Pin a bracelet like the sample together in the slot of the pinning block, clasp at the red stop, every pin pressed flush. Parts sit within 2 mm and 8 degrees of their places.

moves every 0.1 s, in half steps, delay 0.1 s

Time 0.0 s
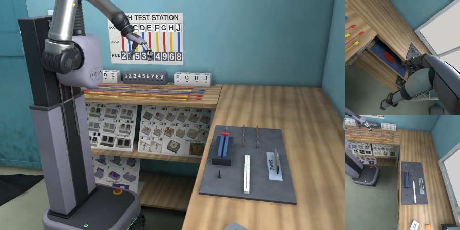C521 R463568617500600500592500462080t513490603i518589604m503590605r489590602e408489567

hold
Rm500499500
Ri498500500m500484499r500491501
Ri496500500m500463488r500464495
Ri496500500m501453468r502447473
Ri497500500m502465463r502458456
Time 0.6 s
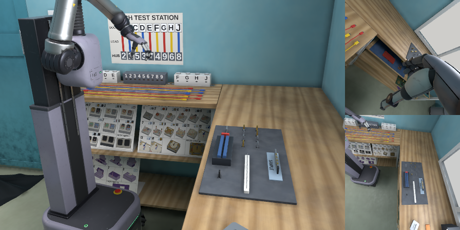C521 R463568617500600500592500462068t513490603i514589604m504552592r489552595e408489567

Rm501485474
hold
Rm500499495r500499494
Rt500501500m500500496r500500496
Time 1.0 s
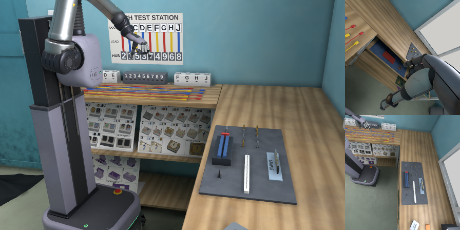C521 R463568617500600500592500462060t513489603i513589604m505536566r491533559e408489567

Rt500509501i500492501
Rt500514501i500489501e510502493
R500502500t500515501i500486501
Rt500512500i500487500
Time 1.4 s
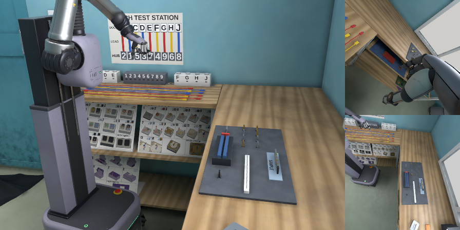C521 R463568617500600500592500462042t513502605i513577605m505537563r491534556e408490566

Rt500512500i500487500
Rt500512500i500488500
Rt500505500i500496500r500500499
Rt501514498i501487498m501500498r500500498
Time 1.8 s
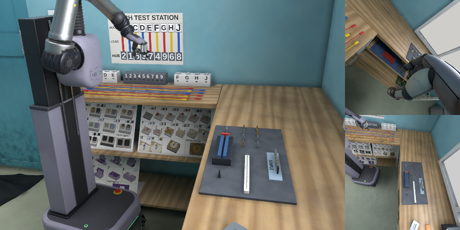C521 R463569617500600500592500462022t513515605i513563605m505537563r491534556e409490566

Rt500502500i500497500m501500500r501500500
Rt500503499i500495499e510502493
Rt499497501i499503501m500500501r500500501e525508483
Re543514473
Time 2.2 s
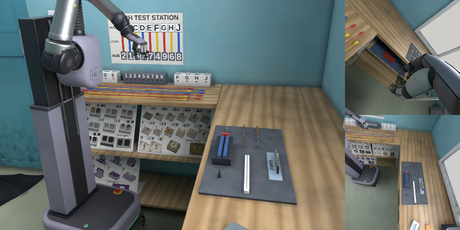C521 R463569617500600500592500462015t513520604i513558605m506537562r492534556e410490565

Re553518467
Ri500501500
hold
hold
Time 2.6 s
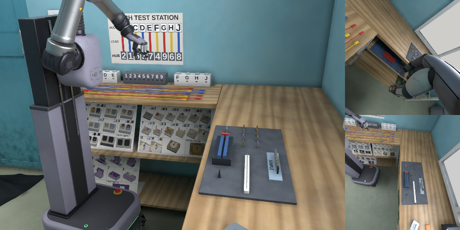C521 R463569617500600500592500462018t512518605i513560605m506537562r492534556e417492561

hold
hold
hold
B504499501
B513496504
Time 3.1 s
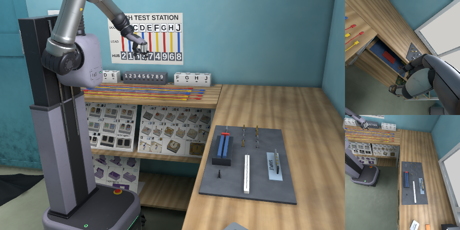C521 R463569617500600500592500462018t512518605i513560605m506537563r492534556e417492561

B525492508
B537489511
B548486514
B555484516
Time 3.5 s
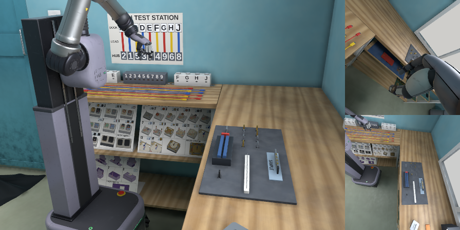C521 R472568611500600500593500464018t512518605i513560605m506537563r492534556e431492552

B559483517
B560483518
B559483518
B554485516
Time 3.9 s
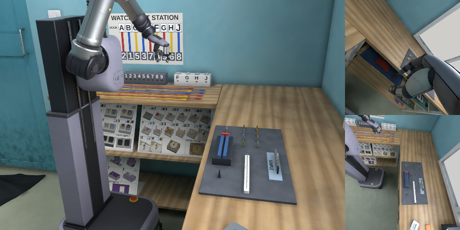C521 R493569598500600500595500469018t512518605i513560605m506537563r492534556e454492538

B547487514
B538489511
R496498505 B526492508
B513496504
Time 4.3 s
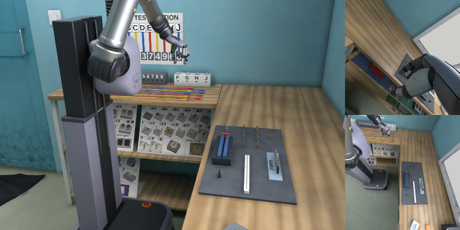C521 R510569590500600500596500473018t512518605i513560605m506537563r492534556e470492529

hold
hold
hold
hold
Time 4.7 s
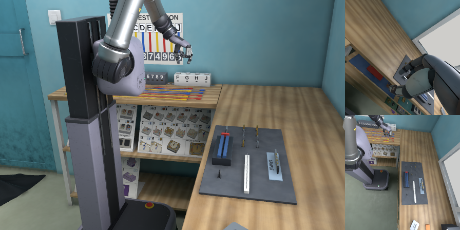C521 R510568590500600500596500473018t512518605i513560605m506537563r492534556e471492529

hold
R505502498
R519508491497500501500
R551520475495502502500
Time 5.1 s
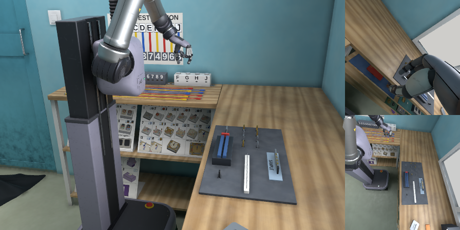C521 R511569589500600500596500473018t512518605i513560605m506537563r492534556e472492529

R586538451490504502500
R619558422483504503500e552526491
R639578392477502503500e565536488
R644596363469500506500e571544484
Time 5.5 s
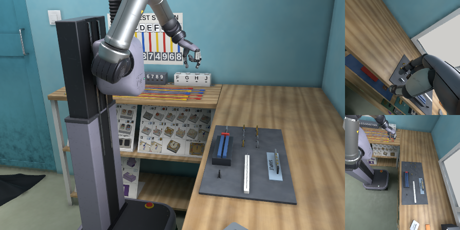C521 R525575581498600494596500471018t512518605i513560605m506537563r492534556e479496528

R637608340464498508500e571548484
R618610328460496510500
R593604329460494510500
R568588346463494509500
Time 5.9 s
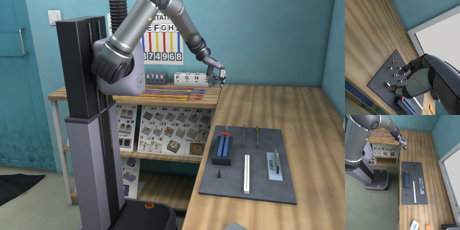C521 R546592556493597475596499472018t512518605i513560605m506537563r492534556e490504525

R544568379470494508500
R525542421480496506500
R510522458
hold
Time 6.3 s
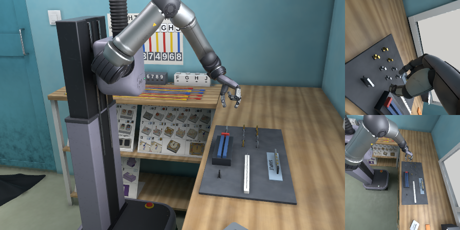C521 R553602537490591460597500475018t512518605i513560605m506537563r492534556e494508524

hold
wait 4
R499498502
R499496502
hold
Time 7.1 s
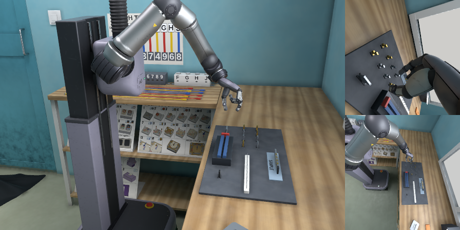C521 R553603535490591459597500476018t512518605i513560605m506537563r492534556e495508524

R499498502
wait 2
Rt505510500i504492500
Ri504493501
Ri503493500
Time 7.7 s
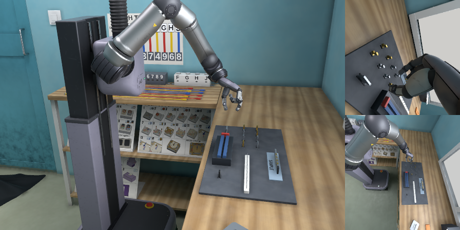C521 R553603535490591459597500476011t515523605i515557606m506537563r492534556e495508524

Ri502495500
hold
hold
hold
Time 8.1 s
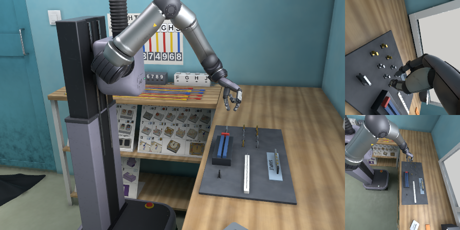C521 R553603535490591459597500476003t517528605i518550606m506537563r492534556e495508524

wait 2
R493512501500498500500
R488526501
R482548501
R482562501
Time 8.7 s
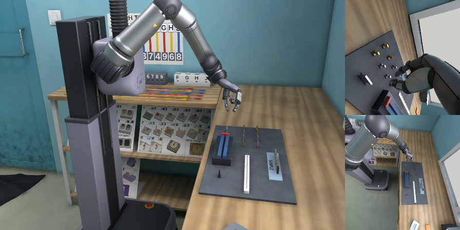C521 R552605535490591459597500476003t517528605i518550606m506537563r492534556e496509525

R484568501498498499500e528536515
R487566500e534542502
R491560500e534544489
R496550500e529540489
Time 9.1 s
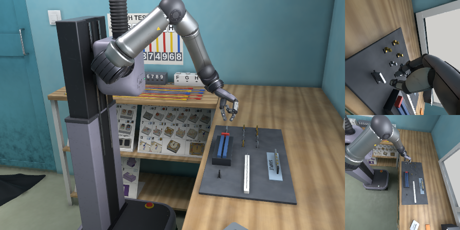C521 R550616535490590458597500477003t517528605i518550606m506537563r492534556e500515526

R497538501
R499526502
hold
hold
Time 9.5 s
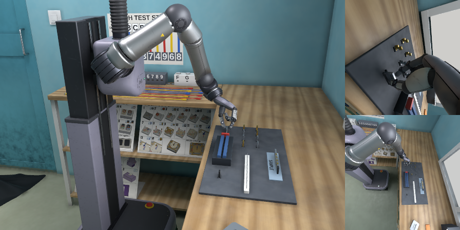C521 R550622535490590458597500477003t517528605i518550606m506537563r492534556e503520526

R500502500
hold
hold
hold
Rt500504500i500495500
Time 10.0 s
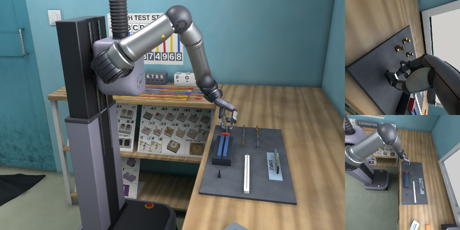C521 R550623535491590458597500477003t517528605i518550606m506537563r492534556e503520526

hold
hold
hold
Rt500503499i499500499
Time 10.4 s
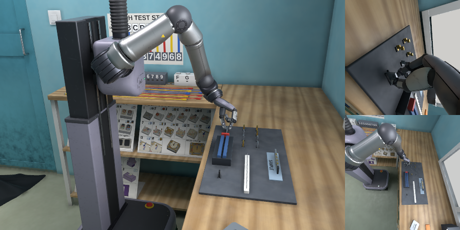C521 R550623535490590458597500477000t517531605i518546606m506537563r492534556e503520526

Rt500504499i499503500
Rt500505499i499504500
Ri499500499
Ri500496498
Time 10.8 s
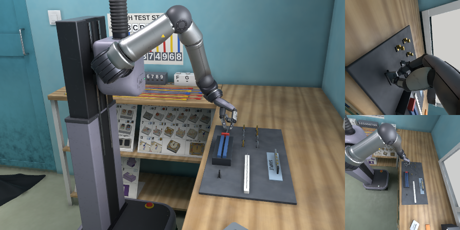C521 R550623535490590458597500477000t517534604i517550606m506537563r492534556e503520526

Rt501500499i501491497
Rt501498500i501491498
Rt501498499
Rt501500499
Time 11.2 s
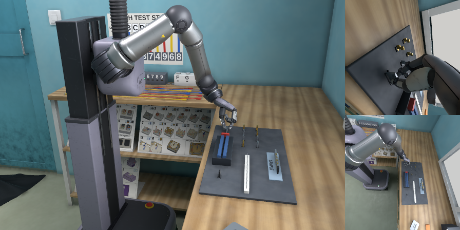C521 R550623535490590458597500477000t518530605i518544605m506537563r492534556e503520526

Rt501503499
R497492501t501508499
R497478501
R497458497
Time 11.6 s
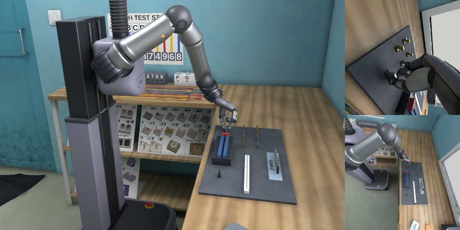C521 R549622535490590458597500477000t519531605i518544605m506537563r492534556e503519526

R498434490
R491428467t497502499
R482436433t496503499e455448440
R475456405t495504498
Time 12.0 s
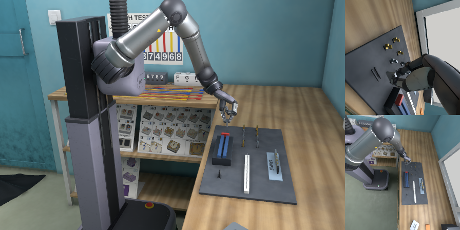C521 R548611531491590458597500477000t517530605i518544605m506537563r492534556e497511521

R473478391t496506497
R473492395t499508497
R478502409t502508498
R482506428
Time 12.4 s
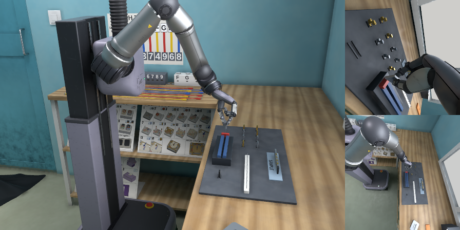C521 R544609514491591459597500477000t513532604i518545605m506537563r492534556e491507510

R488510450
R492512470
hold
hold
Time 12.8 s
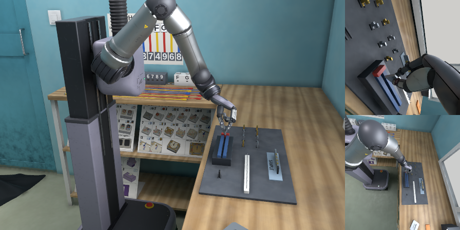C521 R543611507491591459597500477000t514533604i518545605m506537563r492534556e490507507

hold
hold
R497498501499510493500
R497500501498520486500
R497502503498528481500
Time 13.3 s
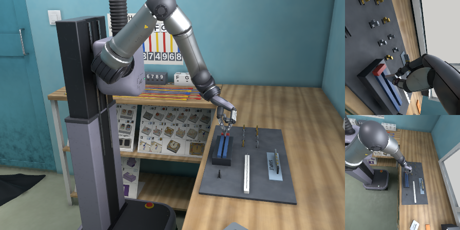C521 R543611507491591459597498475000t514533604i519545605m506537563r492534556e491508507

R496504505497530479500
R496506505497532477500
R497508503497532477500
R497508503497532477500e525522518
